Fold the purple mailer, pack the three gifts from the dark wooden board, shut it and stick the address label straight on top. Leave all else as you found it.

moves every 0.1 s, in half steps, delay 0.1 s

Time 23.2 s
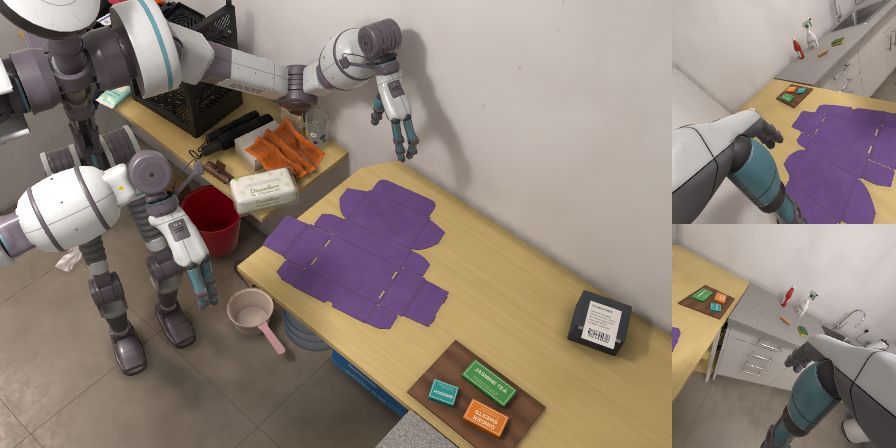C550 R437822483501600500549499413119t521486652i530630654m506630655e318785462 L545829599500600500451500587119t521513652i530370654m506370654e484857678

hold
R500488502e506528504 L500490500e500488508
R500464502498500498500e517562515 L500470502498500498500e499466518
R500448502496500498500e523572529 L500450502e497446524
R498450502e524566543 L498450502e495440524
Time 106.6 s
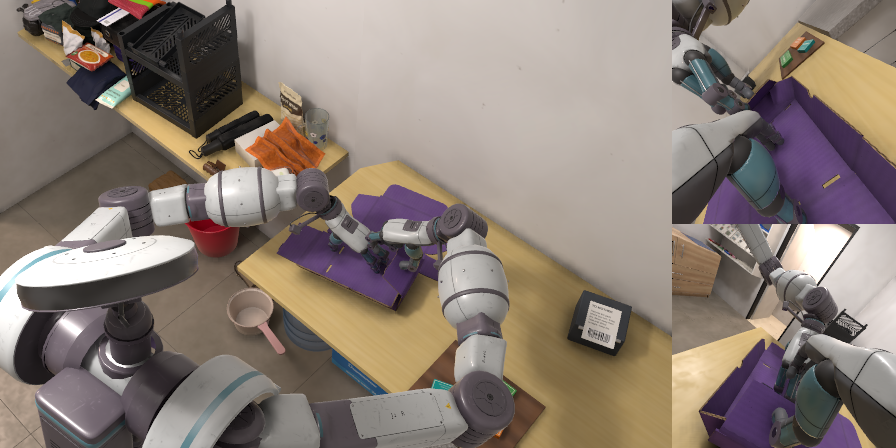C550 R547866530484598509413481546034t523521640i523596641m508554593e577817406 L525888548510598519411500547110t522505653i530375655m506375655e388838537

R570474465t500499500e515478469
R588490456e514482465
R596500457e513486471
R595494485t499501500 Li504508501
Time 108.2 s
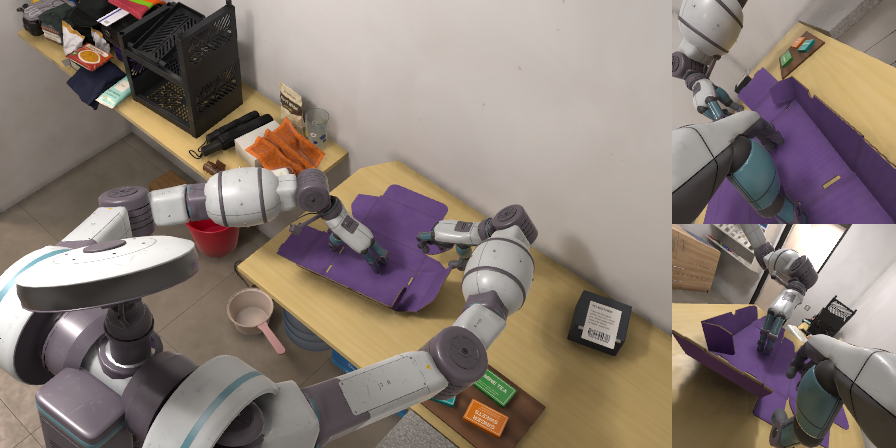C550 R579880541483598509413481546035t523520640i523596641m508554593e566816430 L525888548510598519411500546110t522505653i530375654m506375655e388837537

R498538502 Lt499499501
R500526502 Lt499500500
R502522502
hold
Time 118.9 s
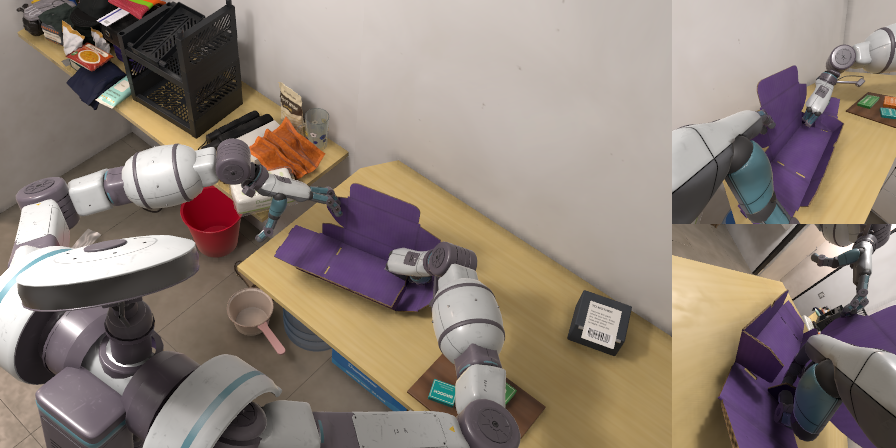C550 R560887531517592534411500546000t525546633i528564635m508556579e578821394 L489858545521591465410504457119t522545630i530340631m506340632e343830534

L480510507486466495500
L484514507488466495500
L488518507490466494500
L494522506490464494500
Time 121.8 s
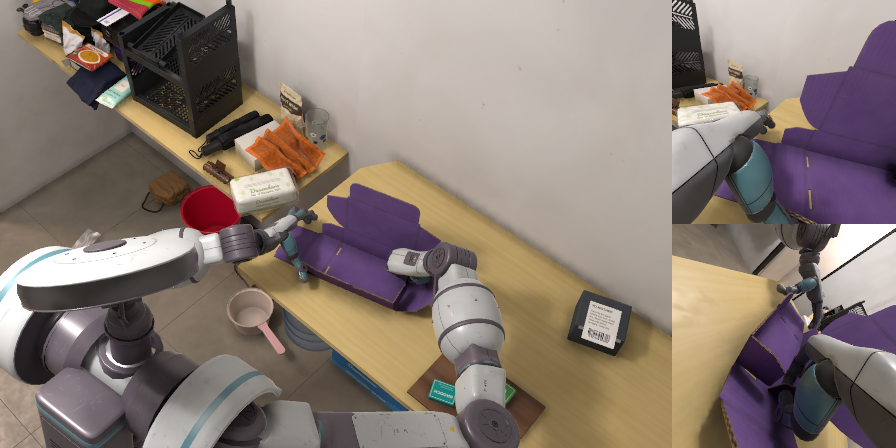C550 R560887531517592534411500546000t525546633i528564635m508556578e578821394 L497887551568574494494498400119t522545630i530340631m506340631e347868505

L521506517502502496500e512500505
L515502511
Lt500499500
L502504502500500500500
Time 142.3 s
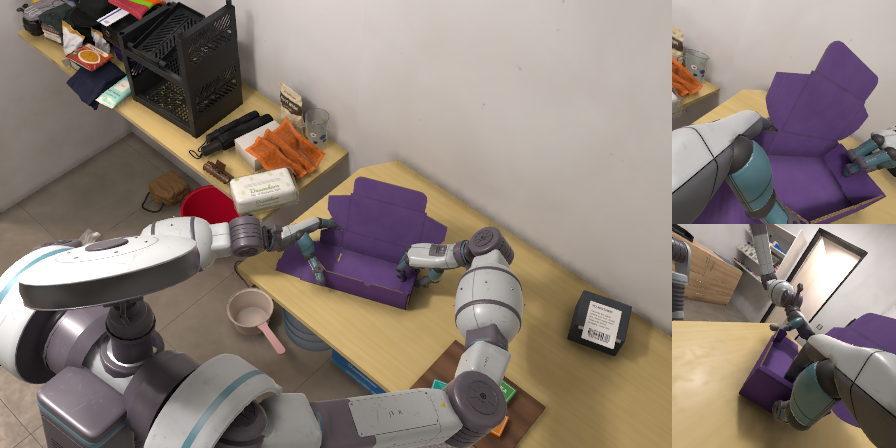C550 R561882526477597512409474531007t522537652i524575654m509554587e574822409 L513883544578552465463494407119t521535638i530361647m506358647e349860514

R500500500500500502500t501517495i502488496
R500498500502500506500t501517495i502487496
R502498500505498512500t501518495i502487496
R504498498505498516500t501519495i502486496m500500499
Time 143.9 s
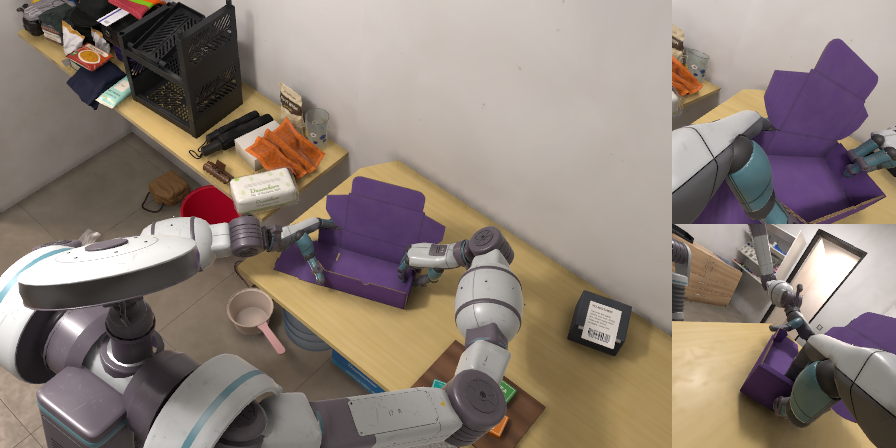C550 R561882526476596512409474531001t522542652i524571653m509555584e573822409 L513884544578551465463494407119t521535639i530362647m506359647e348860514

R500498500502500504500t504530488i505475489m500500499
R502498500504500510500
R504498498507500516500t504531487i505473488
R504496498507498520500
R504496498507498520500t504532487i506471487m500500499
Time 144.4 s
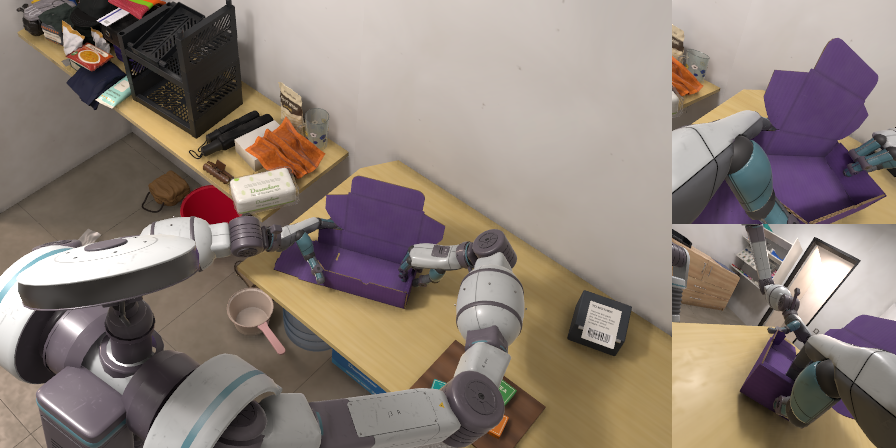C550 R561881526471595514410468530000t522542652i524572654m509555583e573823409 L513883545578551465463494407119t521535639i530362647m506359647e348860514

R502496500505500516500i505469485
R498500502500500500500t504532486i506468484
R494502502495500486500t505533486i507466484e510482498
R492502502493500478500
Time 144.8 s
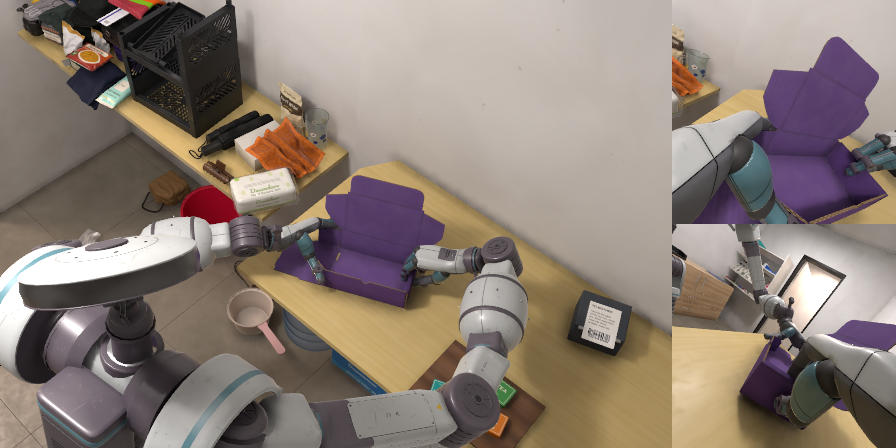C550 R561881526464592516413460529000t522544652i524573654m509555582e572826410 L513884545578551465463494407119t521535639i530362647m506359647e348860514

R492502502493500478500t505534485i507466483m500501499
R494502500495500486500t505536484
R498500500t505537483i507466482
R500502500t505538482m500500499
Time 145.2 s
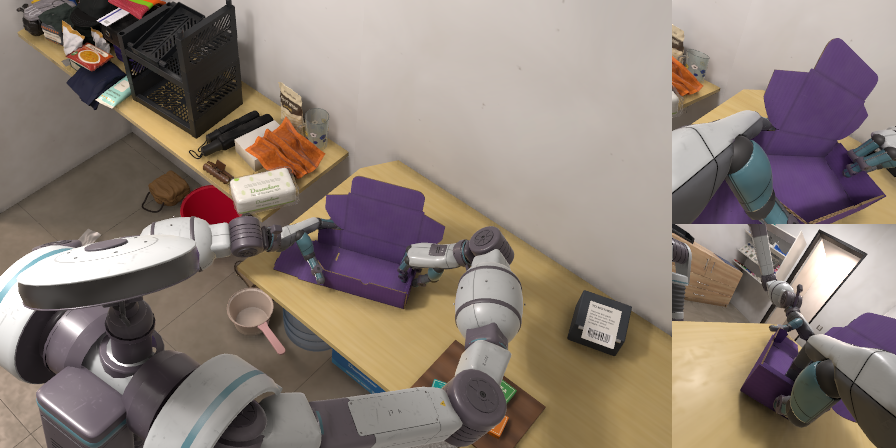C550 R561882526477597512409474531000t523543652i524571654m509555581e574821409 L513883545578551465463494407119t521535639i530362647m506359647e348860514

Rt505539481i507465481
Rt504531487i505473487
Rt501511497i501490497 L500500498i500500501
Rt500499500i499500500m500500501 L498500496t500500499i500499500
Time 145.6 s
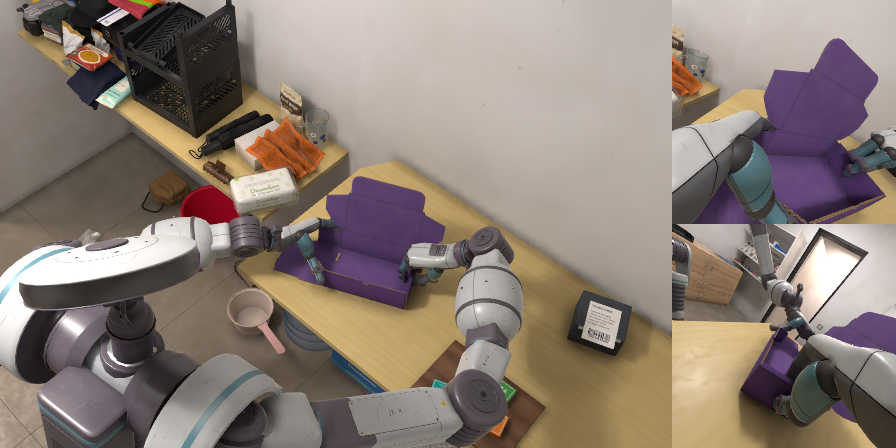C550 R561882526477597512409474531000t523543652i525570654m509555580e574821409 L513884544578551465463494407119t521535639i530362647m506359647e348860514

Ri499501500 L496500494t500501498i500499499m500499499
Rt500500499 L496500494t500500499m500498499
Ri500500499 L496500496t500501498i500499498m500498498
Rt500501499i500500499 L496500498t500503496i500496497m500496497
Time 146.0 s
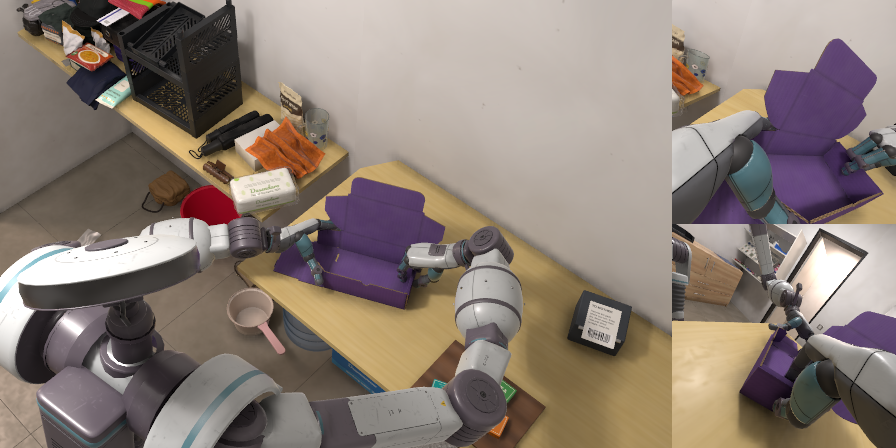C550 R560882526477597512408474531005t522539653i524573654m509555581e574822409 L512884543578551465463494407119t520536637i530360646m506358646e348861513

Lt501508492i500488491m500490492
Rt501502499 Lt501509492i500482485m500487490
Rt500505499i500497499m500499511 Lt502508493i500485488
Rt501515497i502488497m500499508 Lt502506495i500493495m500494496
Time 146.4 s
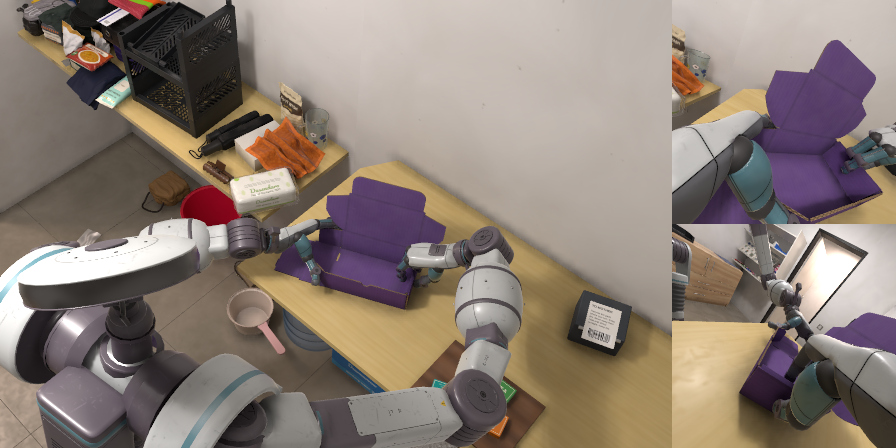C550 R560882526477597512408474531008t522537652i524575654m509555581e574822409 L512884543578551465463494407119t520542631i530350638m506349639e347861513

Rt502525492i504478492m500500503 Lt502505496
Rt503530489i505472488m500500496
Rt502523492i504480492m500500496 Lt502503497i500501501
Rt501517494i502485494m500500496 Lt500497503i500503502m500502501
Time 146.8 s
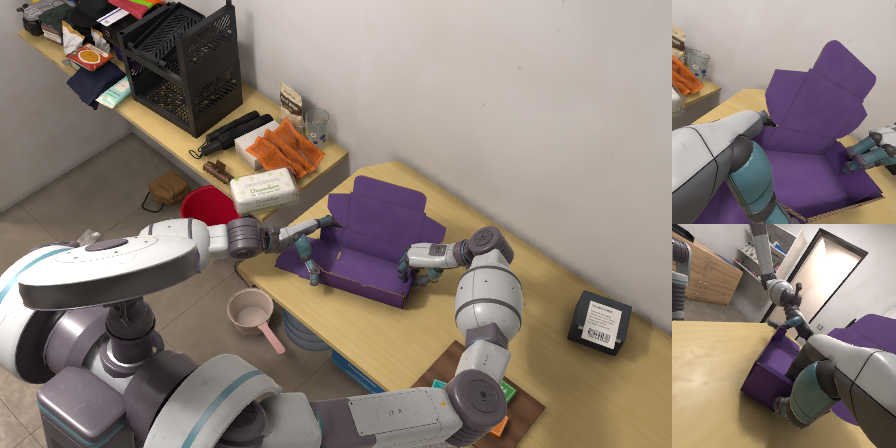C550 R561882526477597512408474531000t523543652i526570653m509555587e574821409 L512884543578552465463494407119t522545629i530343633m506343635e347860513

Rt499511497i499490496m500500496 Lt500496503
Rt499513496i500488495
R500500498t502527489i504474488m500501498 Lt500496503
R500500496500502500500t505541479i508460477m500501499 Li500501501m500501501
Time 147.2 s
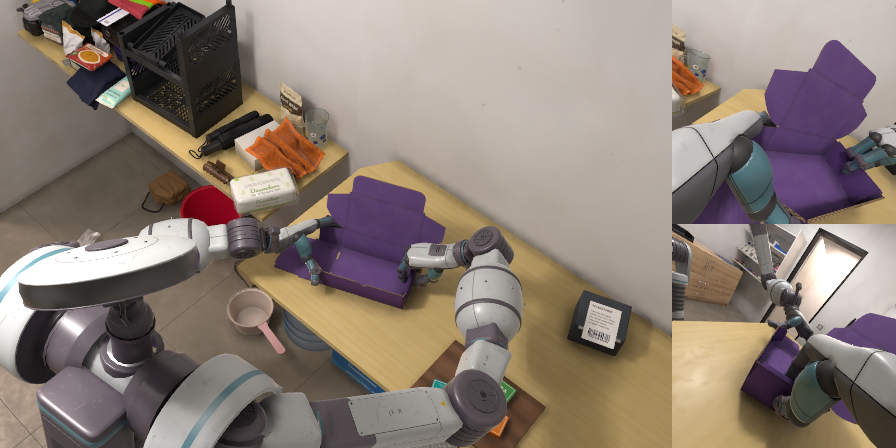C550 R561882526477597512409474531000t523543652i525571653m509554582e574821409 L512884543578552465463494407119t522543632i530345635m506345636e347860513

R500500496t506541479m500501498 Lt500497502m500502501
Rt505541479i508461477 Lt500497502i500502502m500503502
Ri508462478 Lt500497502i500502502
Rm500500499 Lt500497502i500502502m500502502
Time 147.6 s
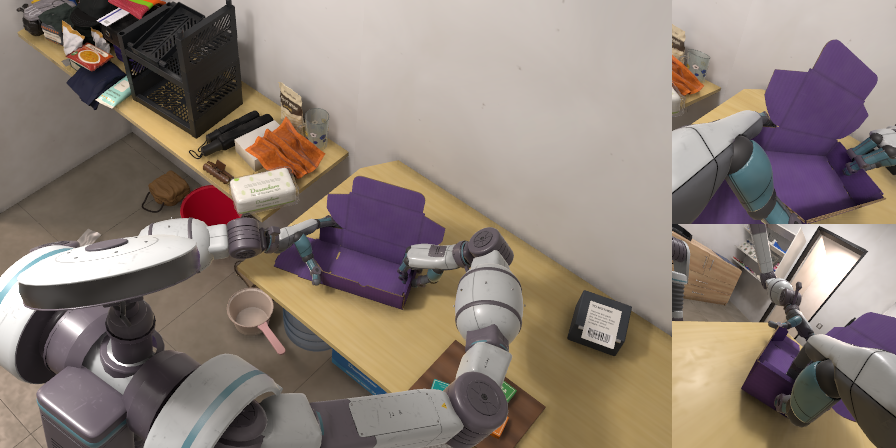C550 R561882525477597512409475532000t523546651i525569652m509556580e574822408 L512883543578552465463494407119t522540633i530346636m506346637e347860513

Li500502501
Lm500501502
hold
Li500499500
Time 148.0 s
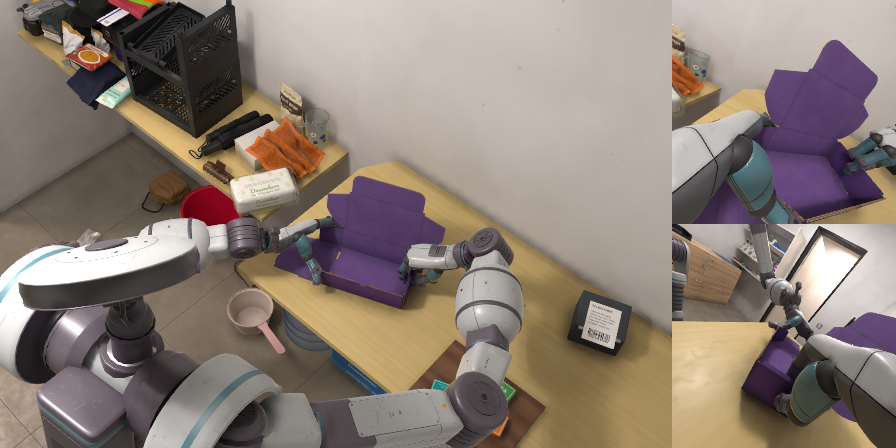C550 R561882525477597512409475532000t523546651i525569653m509556579e574822408 L512883543578552465463494407119t522538635i530349638m506348638e347860513

Lt499500500
Rt505537482i507464480
Rt504531486i506470485m500501499
R500502500t503525490i505475489m500501498
R500506500t502519493i503481492 Lt501500500
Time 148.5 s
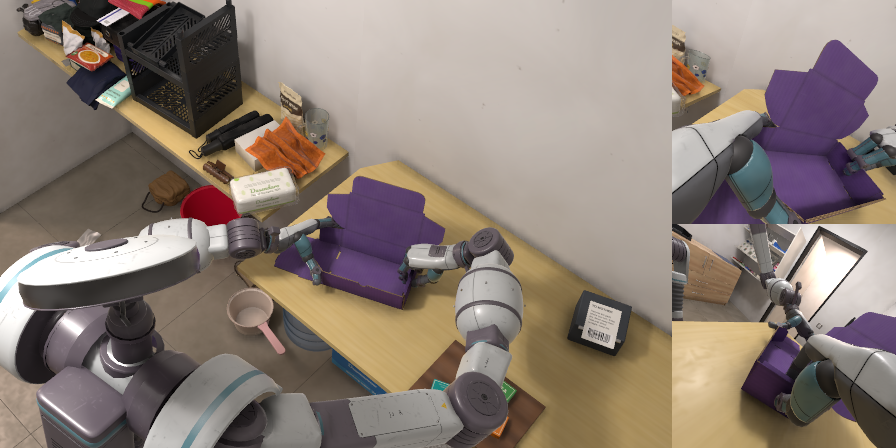C550 R561882525477597512409475532000t523546651i525569653m509556579e574822408 L512883543578552465463494407119t521538635i530348638m506348639e347861513

R500510500t501513496i502487495
R500514500t501510497i502490496
R500518500t501509498i501492497m500499501
R500518500t501507498i501492497
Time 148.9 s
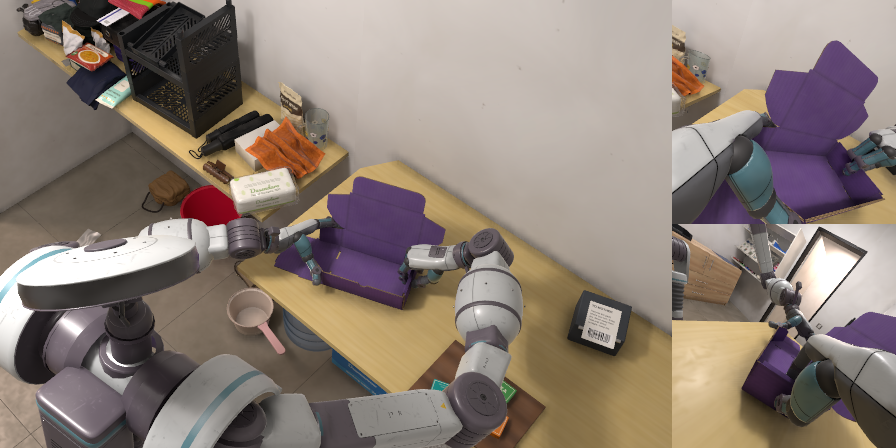C550 R561882525477597512409474532000t522545651i525569653m509557577e574822408 L512883543578552465463494407119t521539634i530348638m506348639e347860513

Rt501506499i501493498
Rt501505499m500500501
hold
Rt501504499i501493498
hold
Ri501494498
R498520500
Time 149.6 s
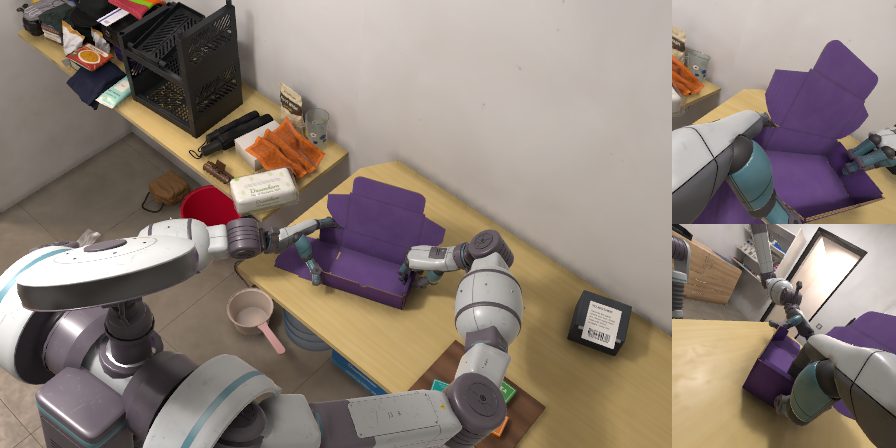C550 R561883525477597513409474532000t522545652i524570654m509556577e574822408 L511884543578552465463494407119t522539634i530348638m506348639e347860513

R498526500
R500530500t500505498
R500536500
R500542500
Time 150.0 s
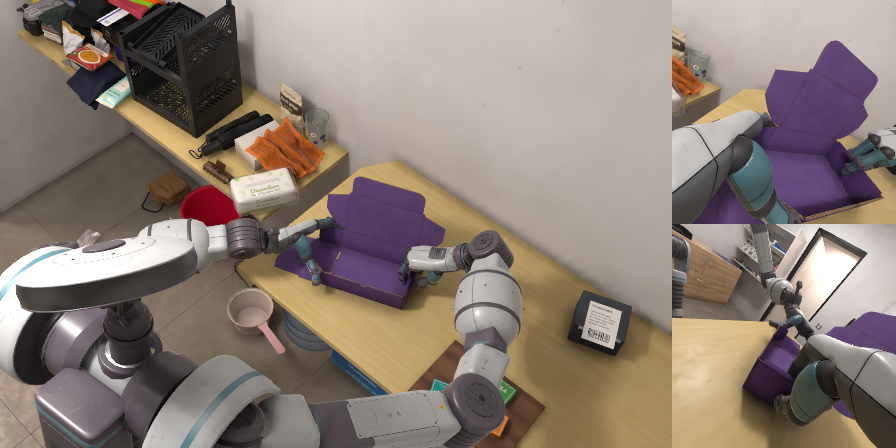C550 R561883525477596513409474532000t523545652i525570653m509557576e573823408 L511883543578552465463494407119t521539634i530348638m506348639e347860513

R500546500
hold
hold
hold
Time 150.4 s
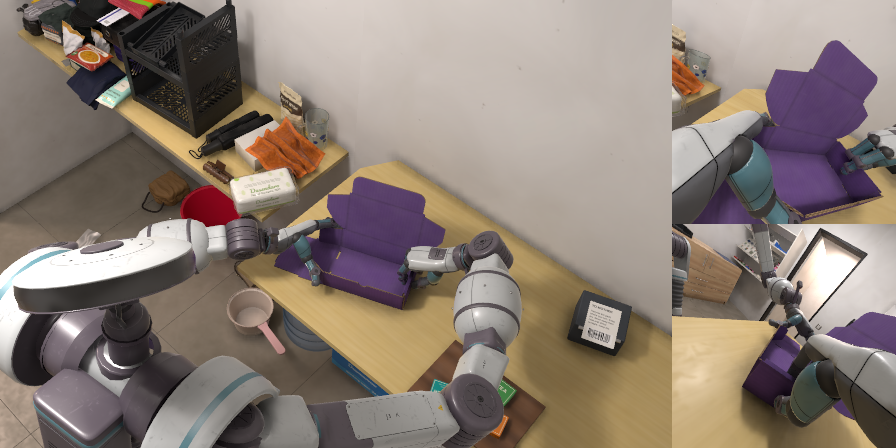C550 R561883525477596514409474531000t523544651i525570653m509557576e573823408 L511884542578552465463494407119t522539634i530348637m506348639e347860513

hold
Lt500497502i500503502m500501501
L508500506t500496503m500502501
L510500506i499503502
L512500505i499503502m500502501
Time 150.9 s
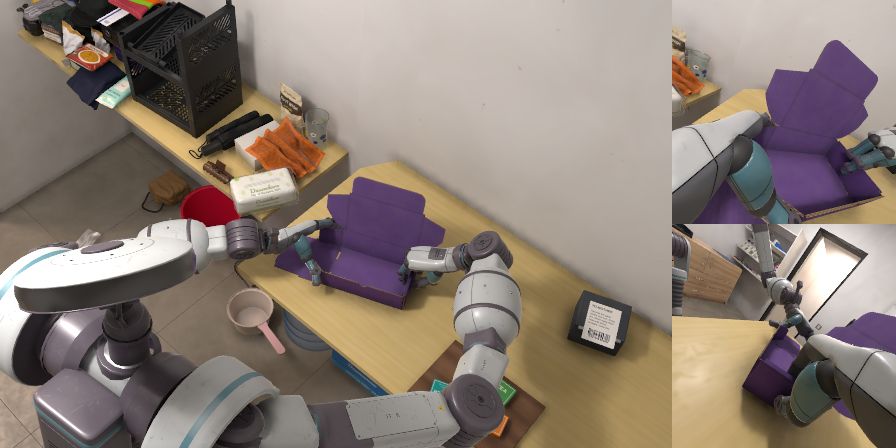C550 R561883525477596514409474531000t523544651i525570653m509557576e573823408 L511884542578552465463494407119t522536636i530349638m506349640e347861513

L514500505
L514500507
L516500507
L516500507
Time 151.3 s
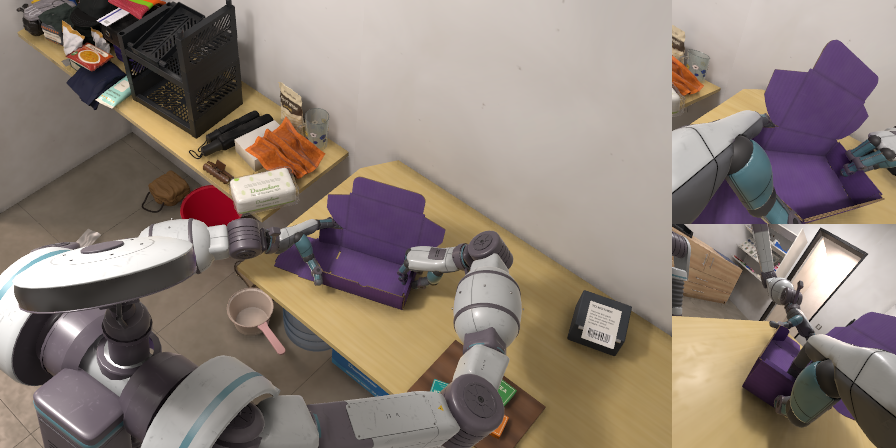C550 R561883525478596514409474531000t523544651i525570653m509557576e573823408 L512883543578552465463494407119t521536637i529351640m506350641e348861513

L518502507
L518502507
L518502505t503498502
L518502505
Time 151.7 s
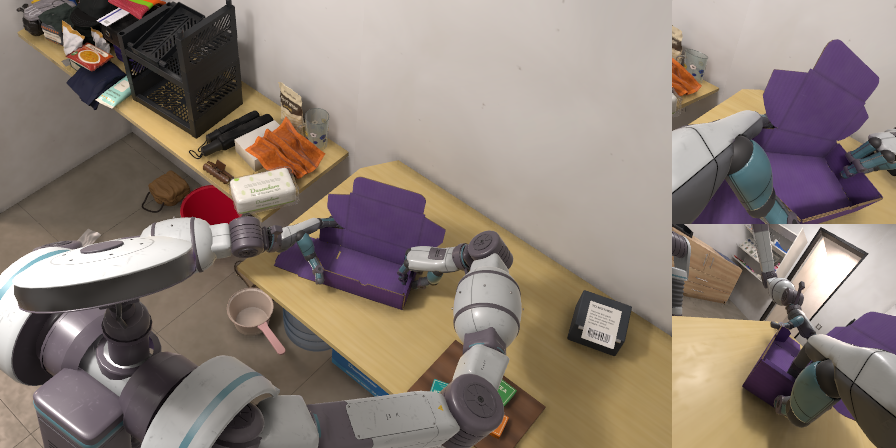C550 R561883525478596514409474531000t523544651i525570653m509557576e573823408 L513883544578551465462494408119t520537636i529352640m506350641e350861514

L518504505
L516504505i501499500m499501501
hold
hold
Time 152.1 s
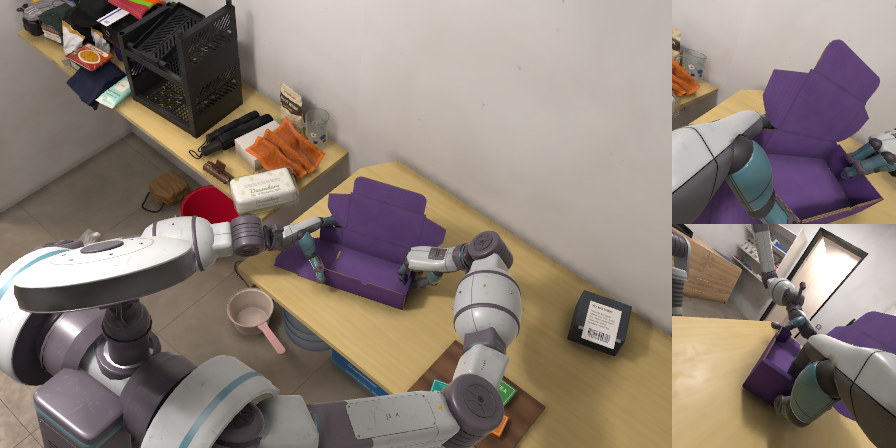C550 R561883525478596514409474532000t523544651i525570653m509557575e573823408 L514883544578551464462494408119t520537637i529351640m506351641e350860515

hold
L510506500
L506506496
L502506494
L500504494i500502501
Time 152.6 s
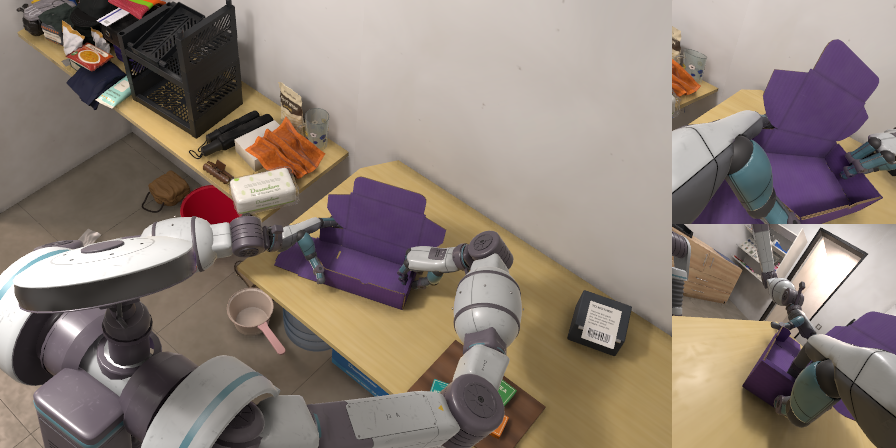C550 R561883525478596514409474531000t523544651i525570653m509557576e573823408 L514883544578551465462494408119t521536637i529350640m505351641e350860514

L500504494
L500504496m500501501
L502504496
hold
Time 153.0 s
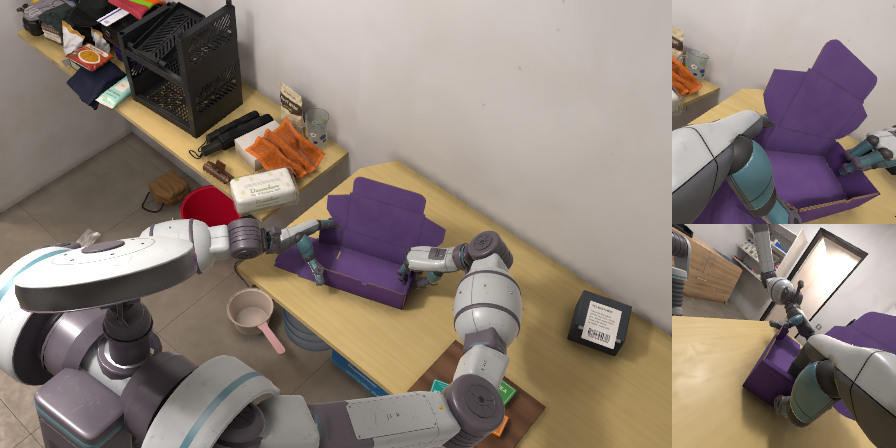C550 R561883525478596514409474531000t523544651i525570653m509557576e573823408 L513883542578551465463494407119t522535638i529351640m505352642e349861513

Lt499498502i501502501
L504504500
hold
hold
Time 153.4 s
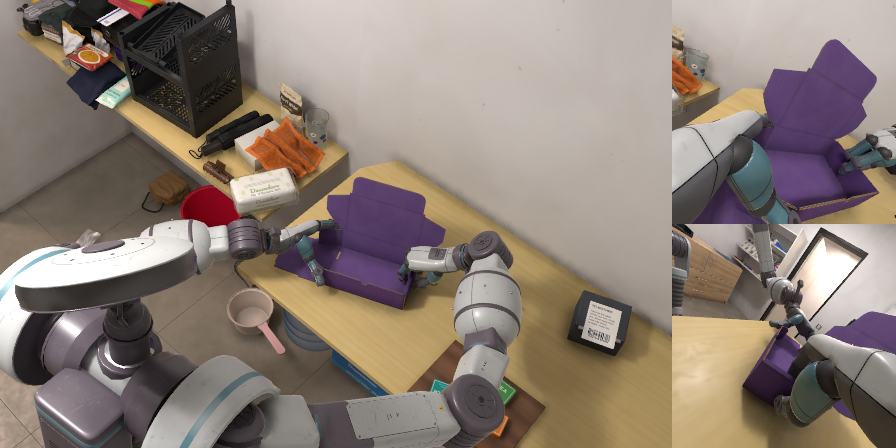C550 R561883525478596514409474531000t523544651i525570653m509557576e573823408 L512883542578551465463493407119t522533640i530350639m505352642e348861513

hold
L502502500
L502500498
L502500496
L502500494
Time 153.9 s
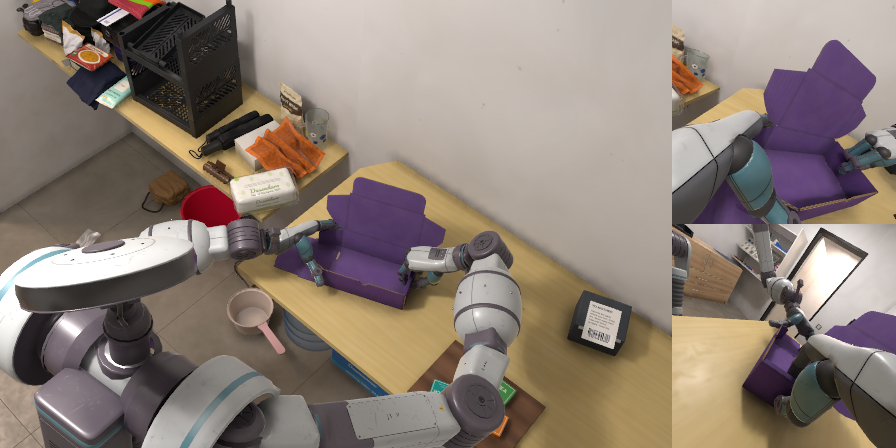C550 R561883525478596514409474531000t523544651i525570653m509557576e573823408 L512883541578551465463493407119t522533640i530350639m505352642e348861513

hold
L502502496
hold
hold
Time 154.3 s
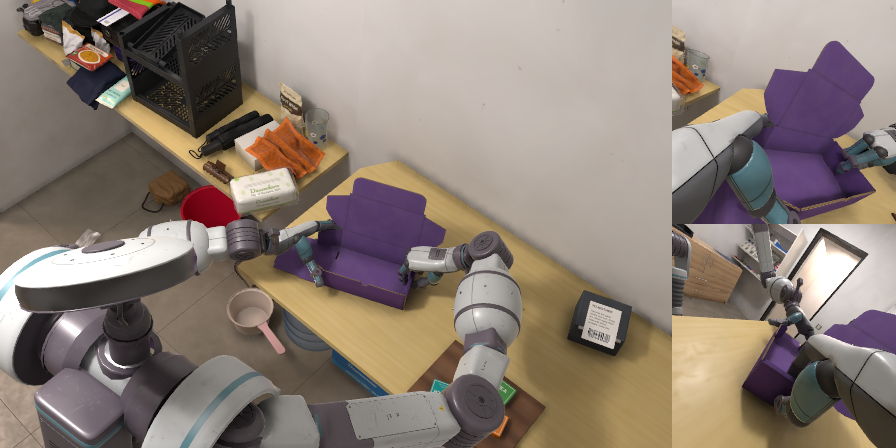C550 R561883525478596515409474531000t523544651i525570653m509557575e573823408 L512882540578551465463493407119t522533640i530350639m505352642e347862512

hold
R498548500
R498554500
R498558500
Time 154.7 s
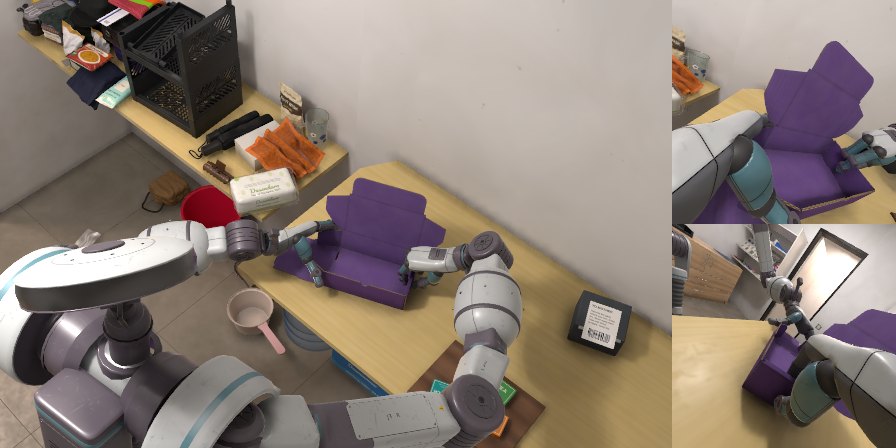C550 R561884525478596515409474531000t523544651i525570653m509557575e573823408 L512882540578551465463493407119t522533640i530350639m505352642e347862512

R498562500
hold
R500562498492500502500t500506499i501496499
hold
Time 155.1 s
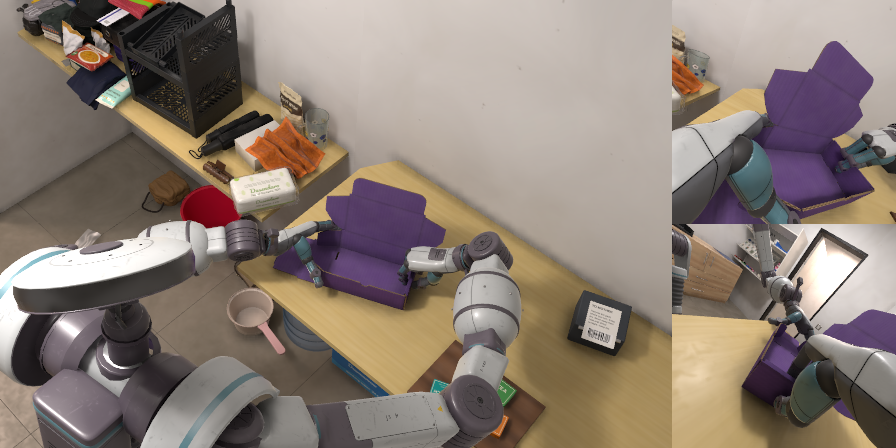C550 R561884525478596515409474531000t523544651i525569653m509557575e573824408 L511882540578551465463493407119t522533640i530349639m505352642e347861512

hold
R500552500e494510510 L506506504
R500544500e496506510
R500536500 L506506504
R500526500 L506506502
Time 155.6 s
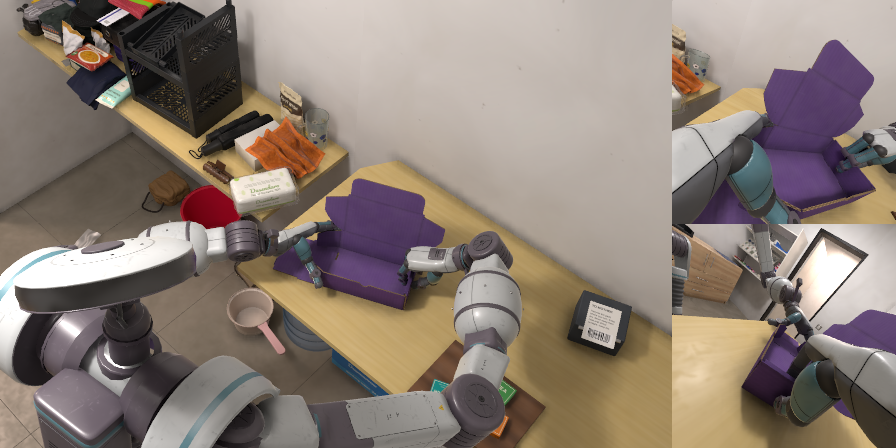C550 R561884525478596515409474531000t522543652i525569653m509557575e574823408 L511883540578551465463493407119t522533640i530350639m505352642e347862512

R500518500 Li500503502
R500510500t500507498i500495498
R500510500 L504504500
R500510500 Lt500499501
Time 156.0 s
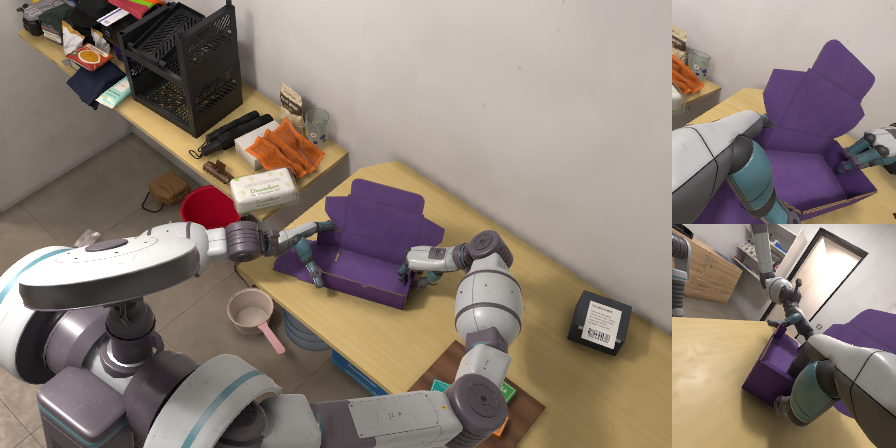C550 R561883525477596513409474531000t522543652i525570653m509556577e574823408 L512883540579551465463494407119t522533640i529351640m505352642e347863511

Rt501508498
L502508498m500501500
hold
hold
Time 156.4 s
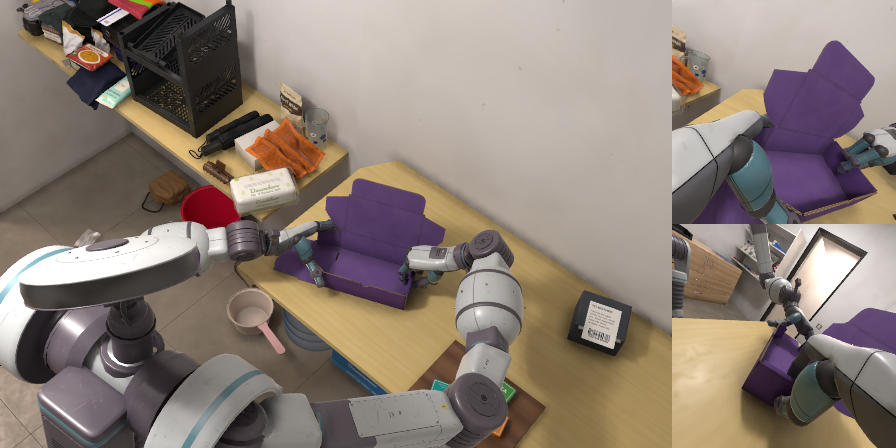C550 R561883525477596513409474532000t522543652i525570653m509556577e574822408 L512882541579551466463494407119t522532641i529352640m505352642e347863511

L504508498
Li501501501
L506508498
L506508498
hold
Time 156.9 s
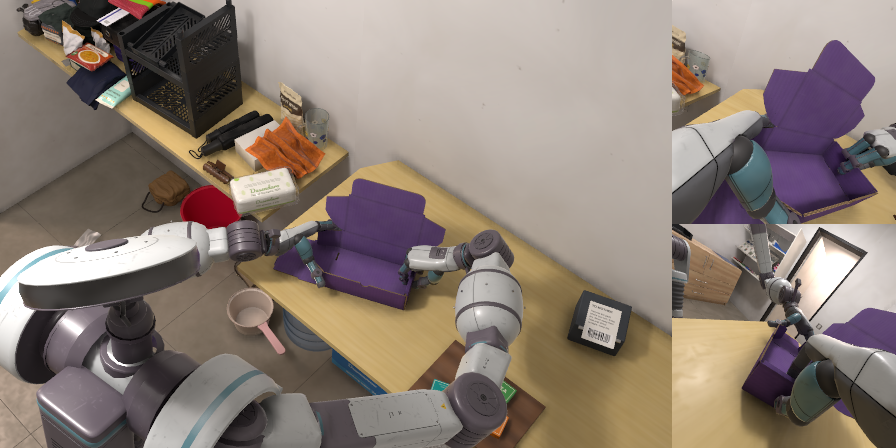C550 R561883525477596513409474532000t522543652i525569653m509556577e574822408 L512883541579551466463494407119t522532641i529351641m505353642e348863511

Rt500508498 Lt499499501
hold
L504506498m500501501
Li501502501e500494506
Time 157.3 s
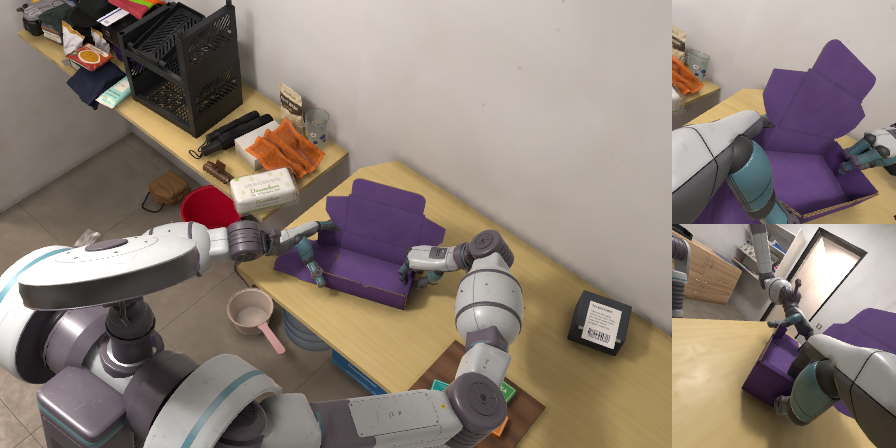C550 R561883525477596513409474532000t522543652i525569653m509556577e574822408 L513883541579551466463494407119t521531642i529351641m505353642e348863511

Lt500499500i501503502m500502502
Lm500502502
Ri501494499 Lt501498501
Li501503502m500502501
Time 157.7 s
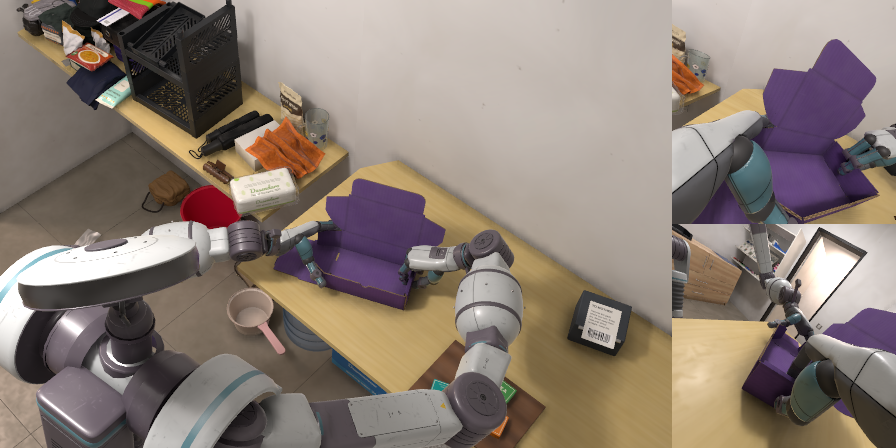C550 R561883525477596513409474532000t521544652i525570653m509556577e574822408 L513883541579551466464494407119t521531642i529352641m505354644e348862512

Ri501494498 Lt501497501m500502501
Lt500498501i501503502
Lt500498501i501503502
Lt499498501i501504502m500501501
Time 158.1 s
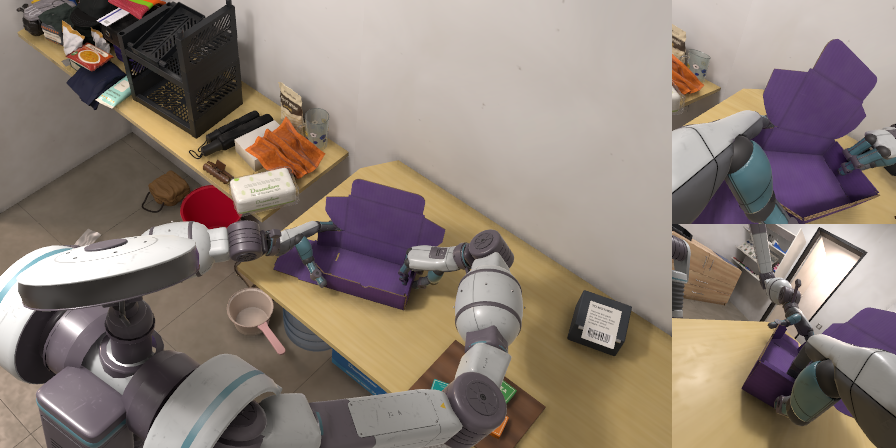C550 R561883525477596513409474532000t521543652i525569654m509556577e574822408 L512883541579551466464494407119t522529643i529353642m505356645e348862512

Rt501508498 L506502496t500498501i501504502m500501501
L508502494
Lm500501501
L506502496
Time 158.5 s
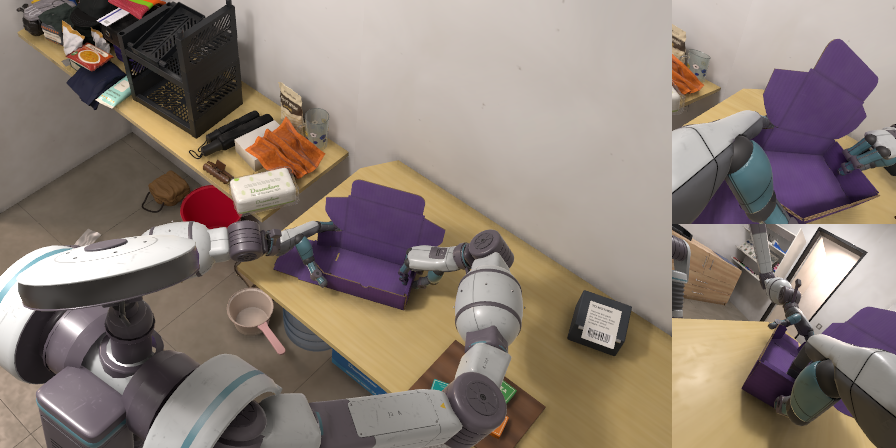C550 R561883525477596513409474532000t521543652i525569653m509556577e574822408 L513883541579551466464494407119t521527643i529355643m505357646e348863512

Li501502502
Lt501498501i501503503m500502501
hold
hold
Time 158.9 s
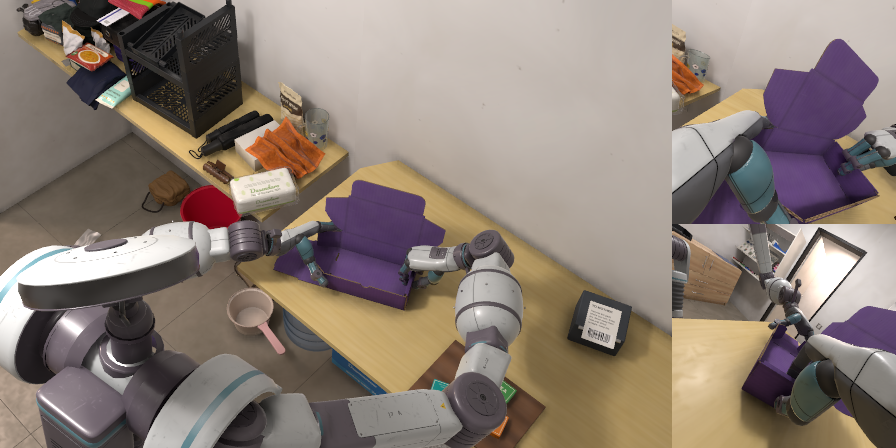C550 R561883525477596513409474532000t521543652i525569653m509556577e574822408 L513883541579551466464494407119t521526644i529355644m505358647e348863512

hold
Lt500499500
hold
hold
hold
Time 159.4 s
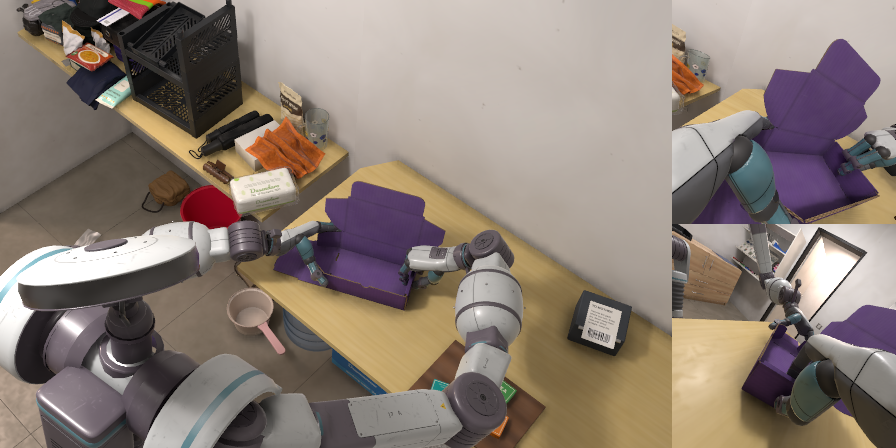C550 R561883525477596513409474532000t521543652i525569653m509556577e574822408 L513883541579551466464494407119t521525644i530355645m505359647e348863512

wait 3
L506502498t500499501
hold
L508502498
Lt501497501i500504502m500502501
hold
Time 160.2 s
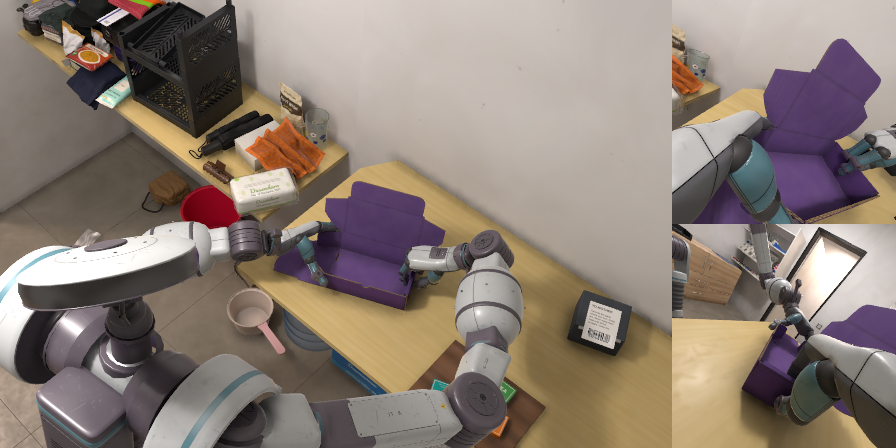C550 R561883525477596513409474532000t521543652i525569653m509556577e574822408 L513883541579551466464494407119t521525645i529356645m505359647e349863512

Lt501496502
Lt501496502i501504502
Lt501495503i501505503m500501501
L508504498t501494503
